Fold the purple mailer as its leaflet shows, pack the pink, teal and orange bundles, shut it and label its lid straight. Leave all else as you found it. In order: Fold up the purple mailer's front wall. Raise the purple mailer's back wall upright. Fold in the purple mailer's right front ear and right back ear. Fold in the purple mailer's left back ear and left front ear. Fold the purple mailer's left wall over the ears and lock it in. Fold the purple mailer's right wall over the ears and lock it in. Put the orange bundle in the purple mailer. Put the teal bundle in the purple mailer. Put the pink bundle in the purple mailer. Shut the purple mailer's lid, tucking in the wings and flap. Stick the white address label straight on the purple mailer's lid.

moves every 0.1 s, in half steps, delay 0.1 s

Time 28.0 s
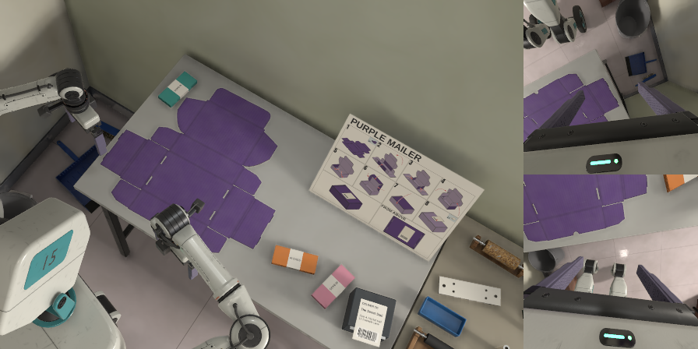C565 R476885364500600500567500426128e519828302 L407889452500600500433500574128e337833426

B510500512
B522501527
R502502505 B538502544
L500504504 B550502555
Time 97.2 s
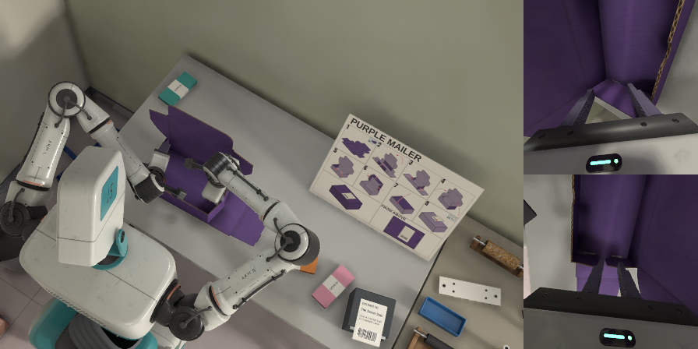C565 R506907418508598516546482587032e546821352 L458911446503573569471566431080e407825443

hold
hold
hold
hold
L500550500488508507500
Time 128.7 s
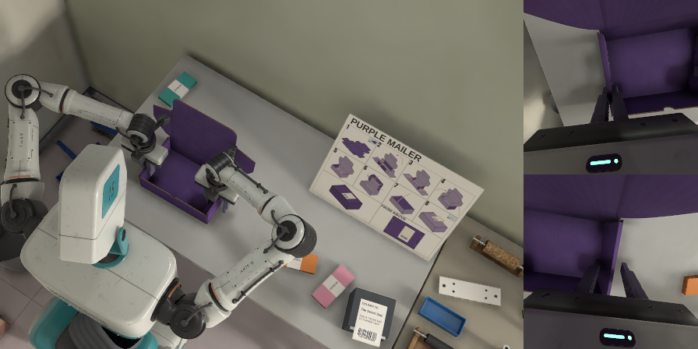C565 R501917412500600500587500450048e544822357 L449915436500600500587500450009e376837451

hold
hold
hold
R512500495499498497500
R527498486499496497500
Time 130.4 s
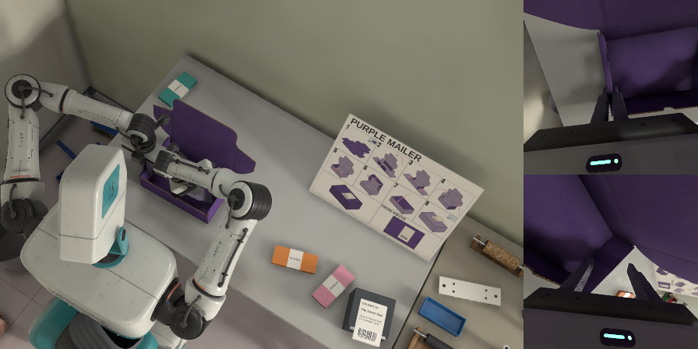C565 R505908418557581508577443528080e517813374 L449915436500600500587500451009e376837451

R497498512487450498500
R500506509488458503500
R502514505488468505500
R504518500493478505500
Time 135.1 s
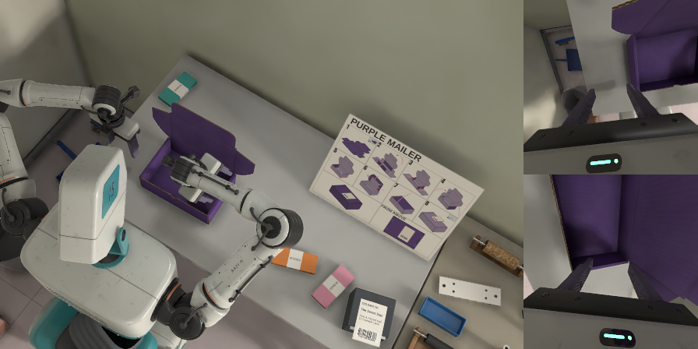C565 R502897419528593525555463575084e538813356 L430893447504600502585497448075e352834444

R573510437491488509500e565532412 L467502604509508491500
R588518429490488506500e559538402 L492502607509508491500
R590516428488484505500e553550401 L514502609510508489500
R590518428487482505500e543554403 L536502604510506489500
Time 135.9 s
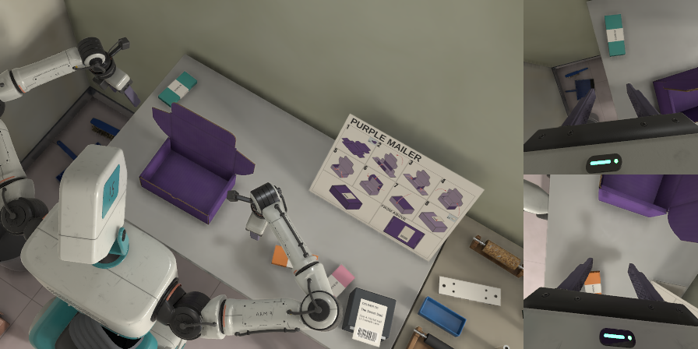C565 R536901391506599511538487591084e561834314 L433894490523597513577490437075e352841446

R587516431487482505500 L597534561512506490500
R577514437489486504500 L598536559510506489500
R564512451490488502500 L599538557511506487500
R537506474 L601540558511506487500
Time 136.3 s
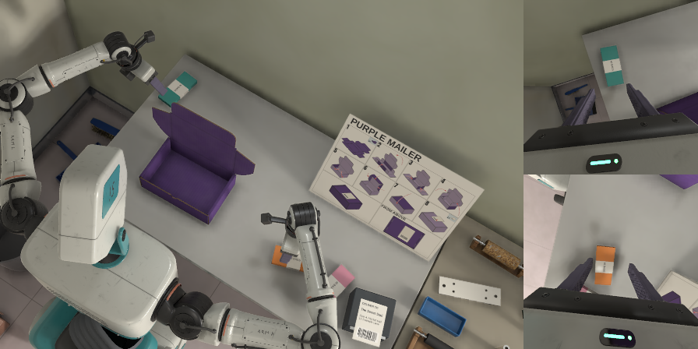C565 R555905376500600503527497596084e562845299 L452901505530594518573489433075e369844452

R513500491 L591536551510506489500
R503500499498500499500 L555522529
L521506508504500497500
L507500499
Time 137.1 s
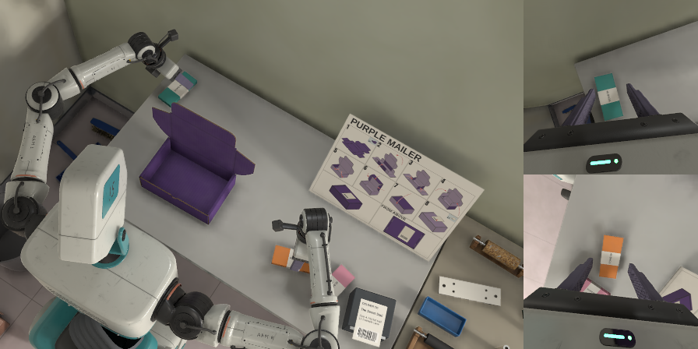C565 R560906372500600500524500597084e562847298 L469908516537590522570489429075e385850454

hold
hold
hold
R498532499500500500490e499502493 L500510500500500500460
R499562497 L501520498500500500460
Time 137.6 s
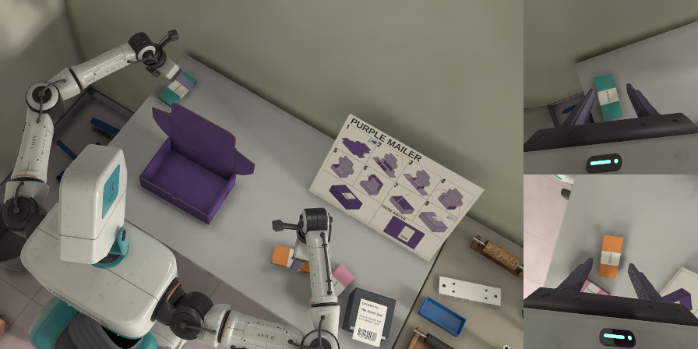C565 R560906372500600500524500597084e562847298 L470908515537590522570489429075e385850454

R499566497 L501524498500500500460
R498558499 L500522500
R500544500 L498522499
R500530500 L501522498500500500460e498500499
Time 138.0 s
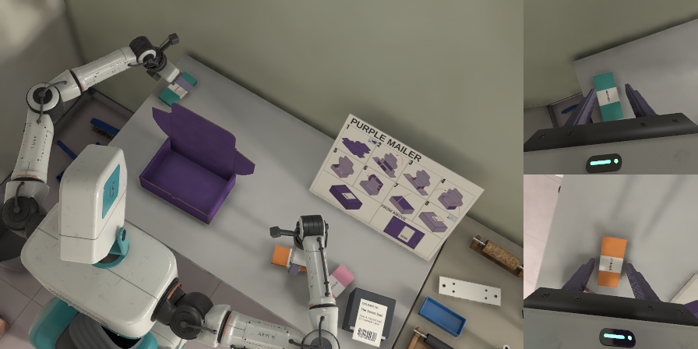C565 R559919372500600500524500597074e562849297 L470912515537590523570489429058e385852454

R500514500 L501520498500500500464e500500500
R498504499 L501520498
L500522500
R500500500 L496520498499500502500
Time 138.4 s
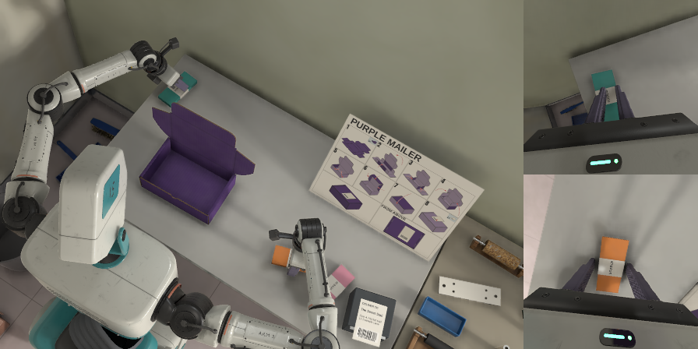C565 R559923372500600500524500597074e562850297 L470917515537590523570489429011e385853454

L480512481490500515500
L463508462482500532500
L457506452480500537500
L455506451479500534500
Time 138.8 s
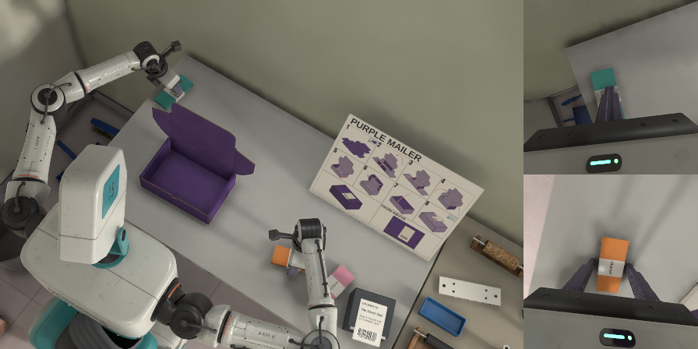C565 R559923372500600500524500597074e562850297 L466920511526595516571492430000e388852454

L453506455481500531500
L457500457484500528500
L472480471489498519500
L488460488494496508500
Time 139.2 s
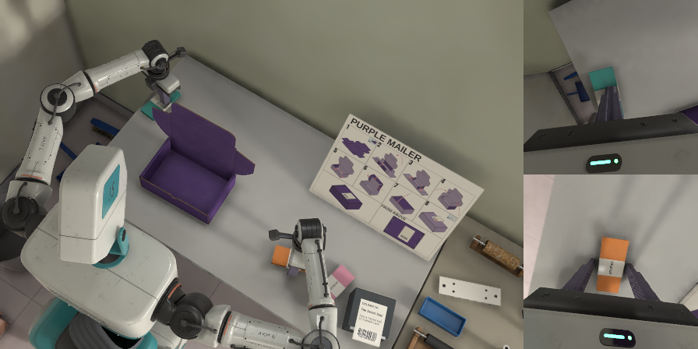C565 R559923372500600500524500597074e562850297 L456920500503600502572499431000e394850453

L497446496499490502500
L500448500500484500500
L500466500
L500490500500496500500
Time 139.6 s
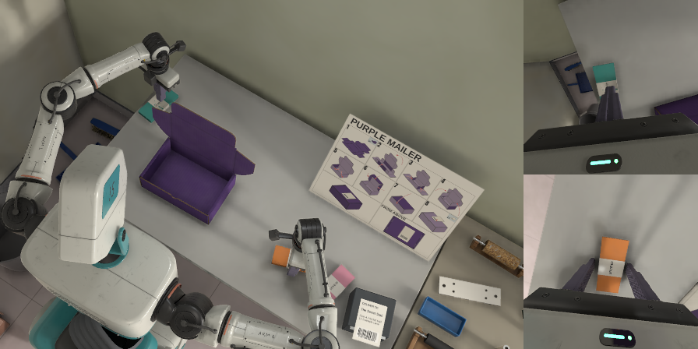C565 R559923372500600500524500597074e562850297 L454910499500600500577500436000e396845452

hold
hold
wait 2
L499500502
hold
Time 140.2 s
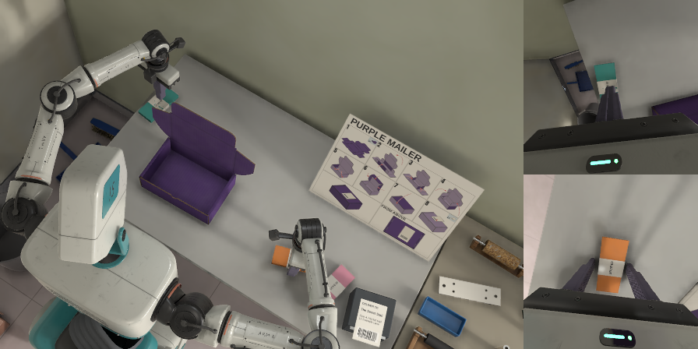C565 R559923372500600500524500597074e562850297 L454909499500600500578500438000e396844452

hold
hold
R500500500500498500475 L500500500500500500540
L500500500500500500540
L500500500500500500540
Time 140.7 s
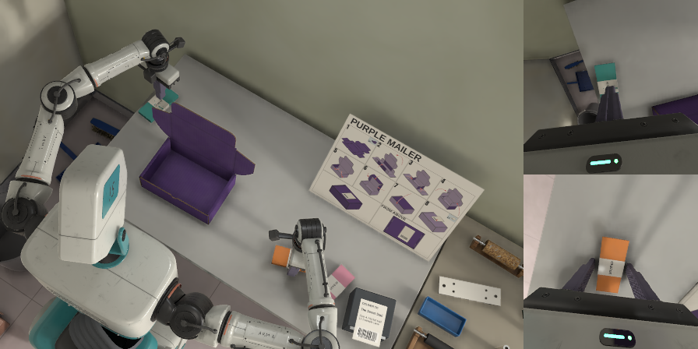C565 R559923372500600500523500597074e562850297 L454909499500600500578500438000e396844452

L500500500500500500540
L500500500500500500540
L500500500500500500540
L500500500500500500526
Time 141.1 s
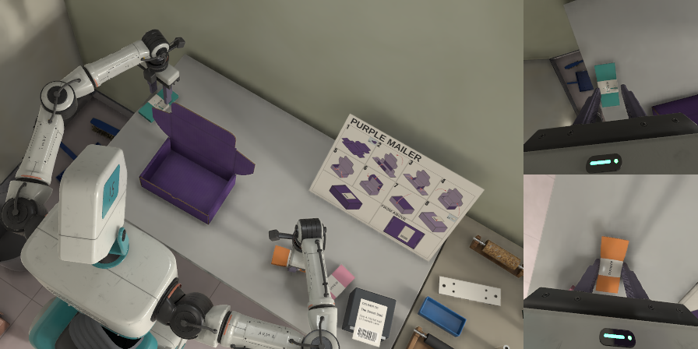C565 R559923372500600500523500597050e562850297 L454909499500600500578500438059e396844452

hold
R500494500 L496514500
R500482500 L490536502500502500500
R500462500 L488548503
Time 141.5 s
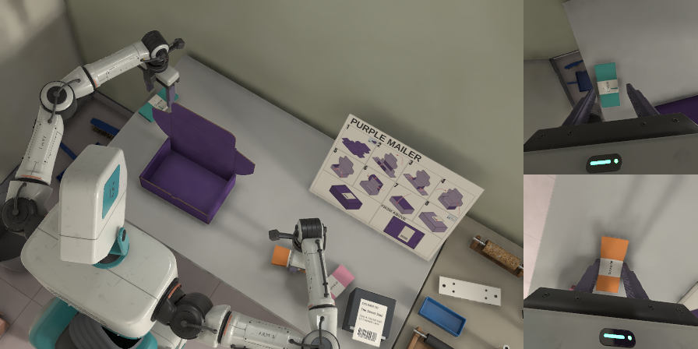C565 R559922372500600500523500597050e562850297 L453911499500600500578500438075e395845452

R500438500 L490546502
R500426500 L496540500
R500428500 L498536499
R500448500 L500526500
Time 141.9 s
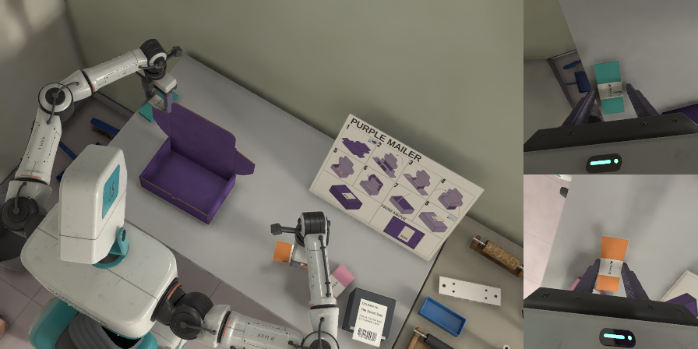C565 R559908372500600500523500597050e561848297 L452921499500600500578500437075e393849453

R500478500 L500512500
hold
hold
hold
hold
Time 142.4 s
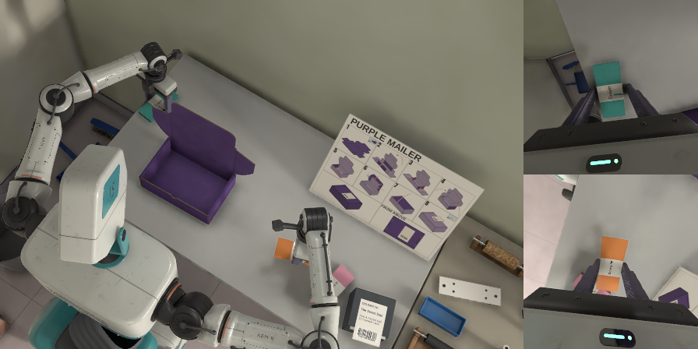C565 R559904372500600500523500597050e561847298 L452923499500600500578500437075e393851454

L500500500500500500475
hold
hold
hold
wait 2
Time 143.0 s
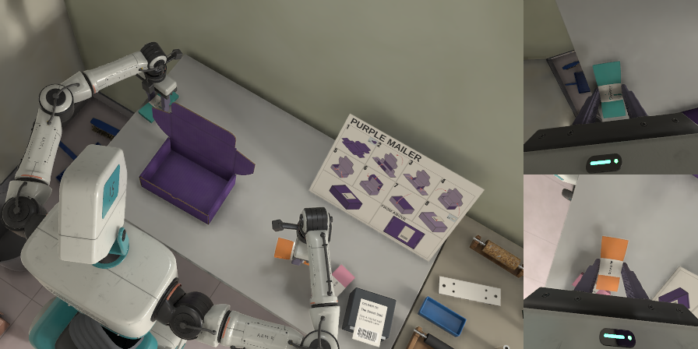C565 R559904372500600500523500597050e561847298 L452923499500600500578500437050e393851454

R477494515500504500500 L500488500
R434486539500508500500 L500466500
R407480555500510500500 L499440502
R400476560500512500500e499446575 L500420500
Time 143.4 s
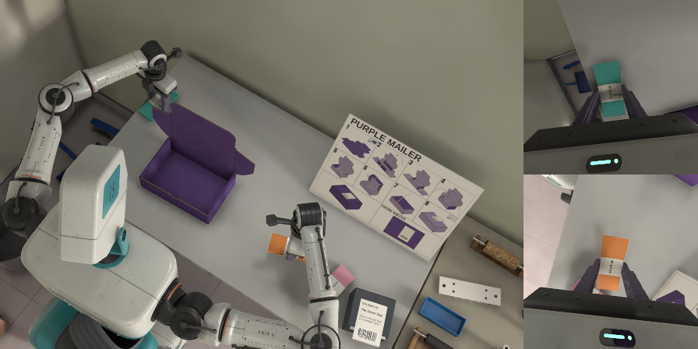C565 R553902376500600500526500597050e562844302 L452920499500600500578500437050e393849453

R398478559500512500500e493444583 L501424498
R397478561502512501500e484444588 L500448500
R397478561501512503500e476446591 L499474502
R399476562501512503500e469450592 L500492500
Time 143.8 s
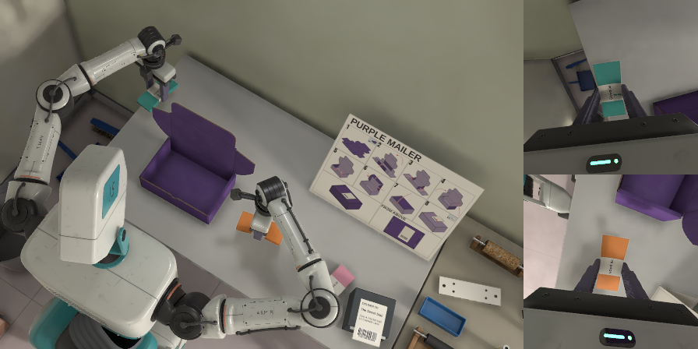C565 R530897389501600500534500594050e560831321 L452905499500600500578500437050e394843452

R399478562502512501500e459454593
R400478560502512501500e451458592
R400478560502510501500e444462588
R401480563501510503500e437468587
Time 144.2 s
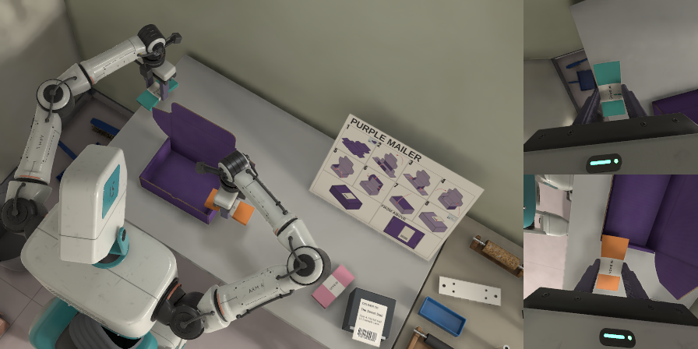C565 R507892403501600500543500590050e551820342 L452904499500600500578500437050e394842452

R405490567501508503500e431480587
R410502574502506501500e429492586
R426520571e436506578
R445542558e452518563 L500498500
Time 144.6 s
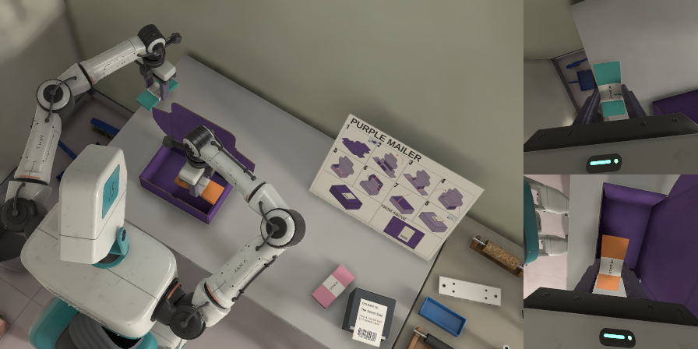C565 R486890418500600500549500587050e535816362 L452904499499600500578500437050e394842452

R468564538e474528545
R489584519e494534530
R499592506e505538522
R503590499e506538519
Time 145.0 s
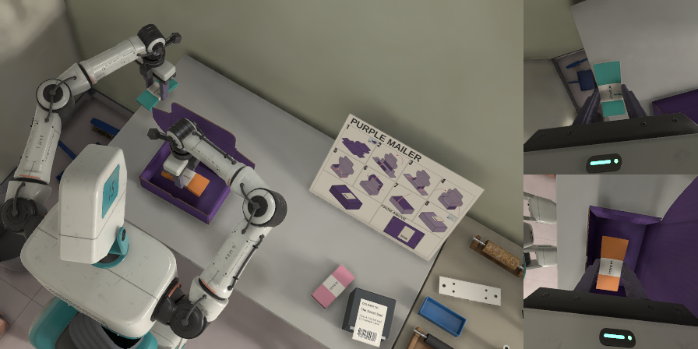C565 R477904427500600500549500587050e528821373 L452904499500600500578500437050e394842452

R501578498e504532515
R500556500e501524512
R502532501e501514507
hold
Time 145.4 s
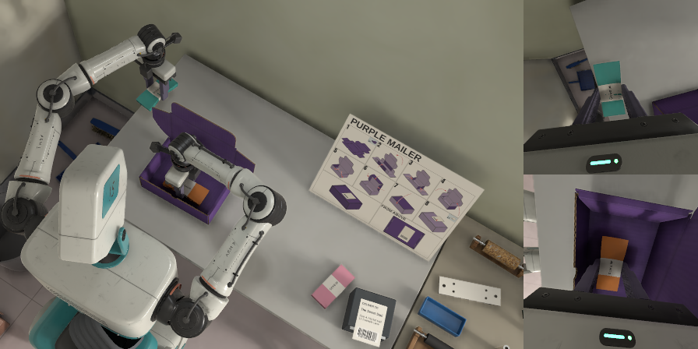C565 R477921427500600500549500587050e528828377 L452904499500600500578500437050e394842452

R500502500
hold
hold
R500500500500500500525
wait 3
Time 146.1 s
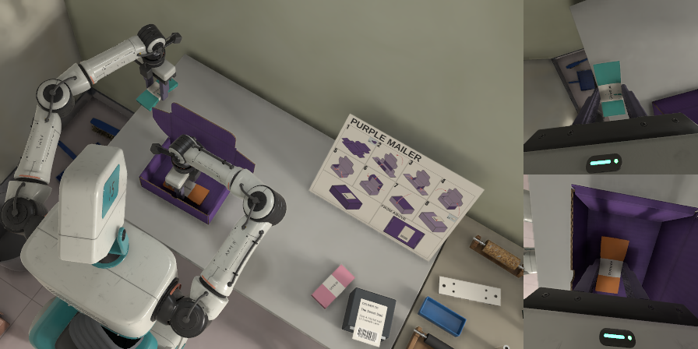C565 R477922427500600501549499587050e528829377 L452904499500600500578500437050e394842452

hold
hold
R500476500 L487480496500514500500
R500432500 L463442489500538500500
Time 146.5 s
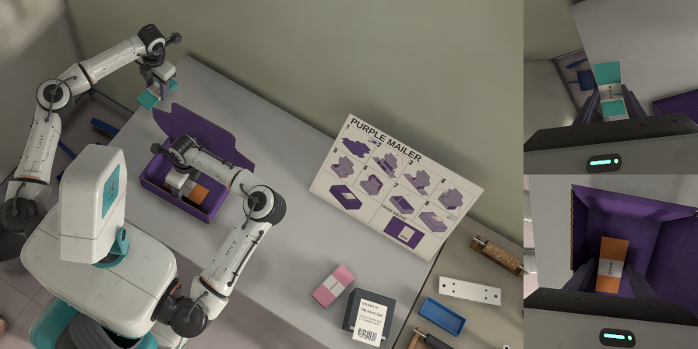C565 R477922427500600501549499587075e528829377 L452904499500600500578500437050e394842452

R502404496e501458474 L442426478500554500500
R505402494e501456471 L433440465500560500500
R521416479e515462460 L427464453500560500500
R542436454498498499500e538472445 L422482442499560502500
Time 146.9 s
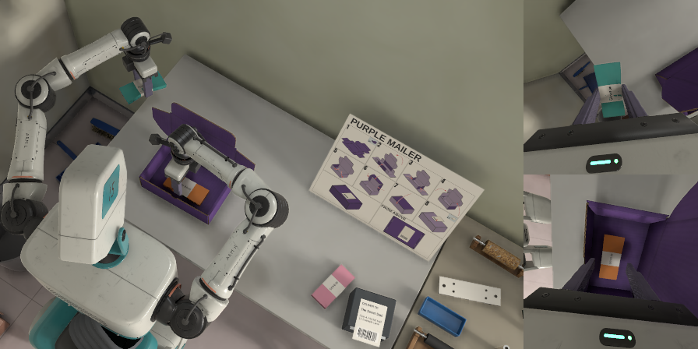C565 R478904426500600501549499587075e529821372 L441891495500600501550501413050e380836451

R563460435498494499500e557484428 L423494429497560501500
R580480428500492500500e570496416 L429500421497560501500e405508476
R591496427500490500500e573512409 L435502415497560501500e413508473
R598508430498486499500e569524409 L443500408497558501500
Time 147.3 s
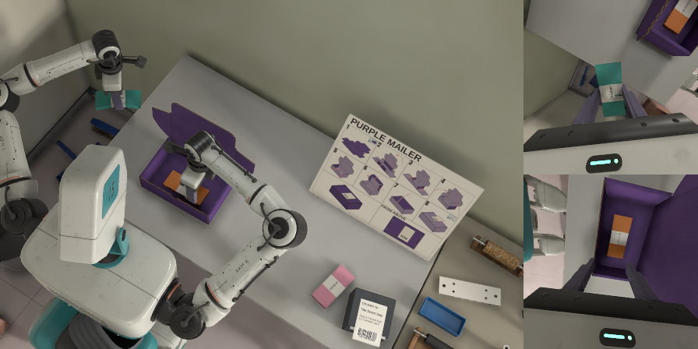C565 R491894413500600501546499589075e541817357 L424889480500600502505502400050e358837447

R601518434498484499500e561534407 L452500412497554501500
R603520434498484499500e553540404 L460502423497548501500
R605518435498486499500e544542401 L468502438497538501500
R604518437498486499500 L477500456496526503500
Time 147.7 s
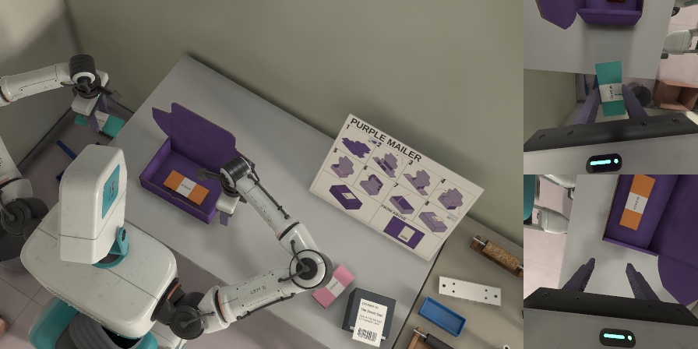C565 R513897398499600501535499594075e555825335 L413889461501600502464502407050e342840441

R602518436498484499500 L486500473497516501500
R605518435498484499500 L495500488
R604518437499484497500 L500500496499502502500
R604518437499484497500
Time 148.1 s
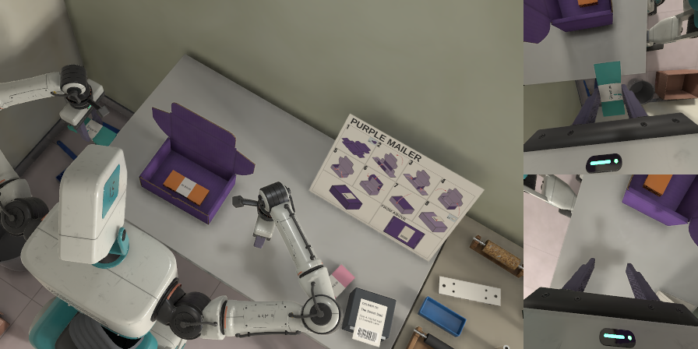C565 R536900384499600501524499597075e562837312 L409889454501600501452501413050e338842439

R605518435499486497500e493546428 L500500500
R605518435499486497500
R604516437499484497500
R607518436496484498500
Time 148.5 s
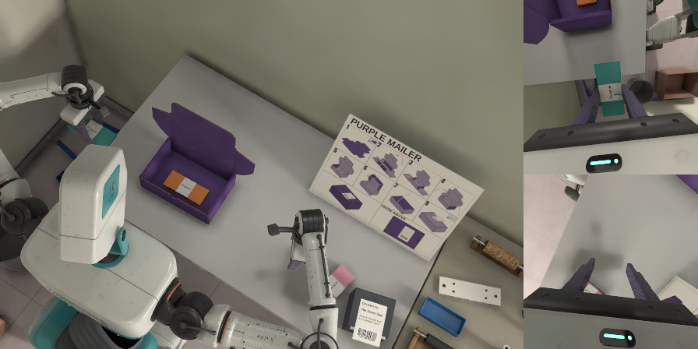C565 R559904370499600502512499599075e561849295 L410889454500600501451500413050e339841439

R607518436496486498500
R605518435499486497500
R582512451499488497500
R540506477499494497500
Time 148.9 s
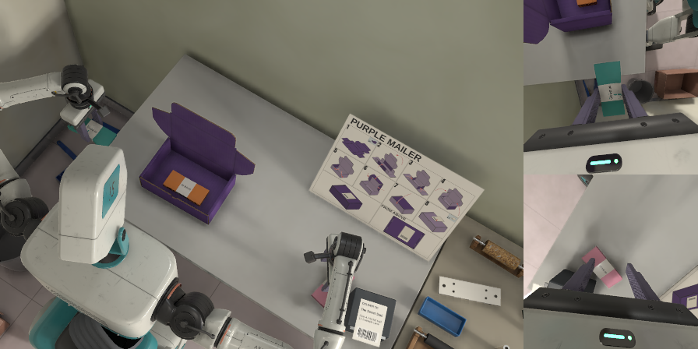C565 R582908356499600501501499600075e558856286 L410889454500600501451500413050e339841439

R512502495
hold
hold
hold
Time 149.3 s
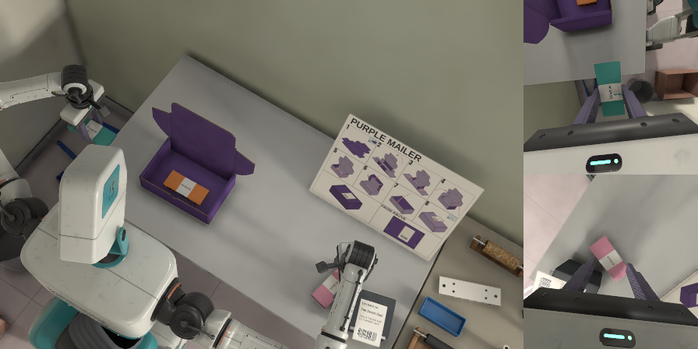C565 R587909353499600501498499600075e558857285 L410889454500600501451500413050e339841439

R501508503500500500460 L541500480
R499518502500500500460 L585500459
R502524501498500499460 L604500451
R501522498 L603500448e591464528
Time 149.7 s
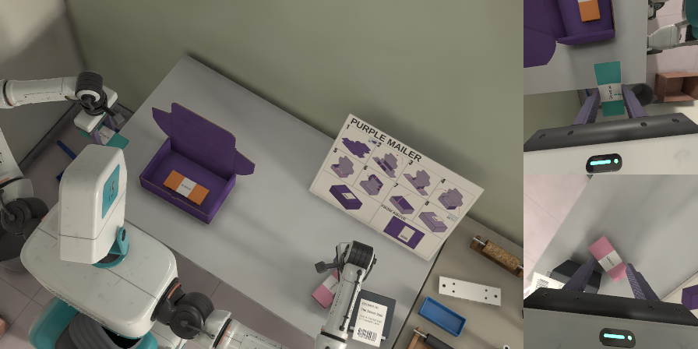C565 R587912353500600500498500600073e558857285 L422889448499600501451500413050e346838443

R500520500501500498460 L603500448e597462520
R500520500501500498460 L602498450
R500520500 L602500450
R500520500 L603502452
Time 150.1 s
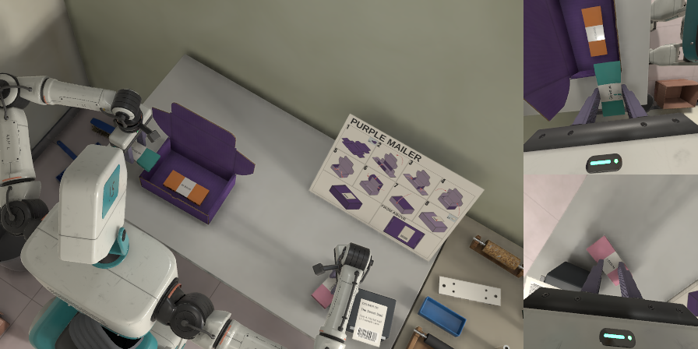C565 R587916353501600500498500600035e557858284 L445889437499600501451500413050e369830448

R500520500 L605506458
R498518499 L606512465e602490487
R483512489 L595526473e590498484
R466506479 L579540483
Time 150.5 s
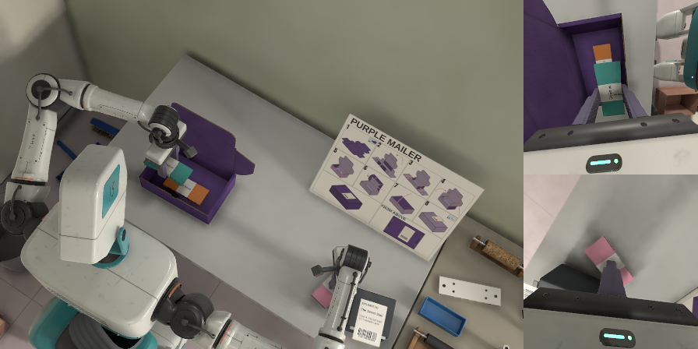C565 R587920353501600500498500600000e557859284 L468891428499600501451500413050e393827447

R461494474 L548560492
R467484477 L523578498
R479472488499488502500 L506586501
R493466497499474502500 L500582500
